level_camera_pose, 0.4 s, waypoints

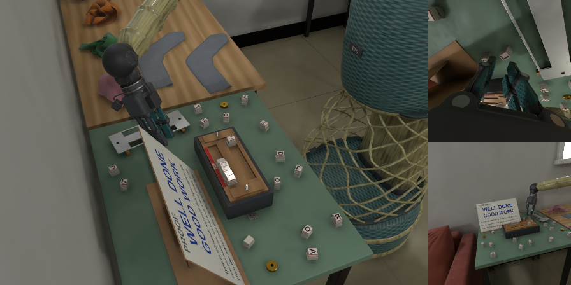R -161 754 791, 36 90 -24, 39 8 91, 25. Camera 822, -2 70 71, 100 2 0
R460688448536590476539508591025

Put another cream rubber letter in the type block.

R460688449535593506479502598025
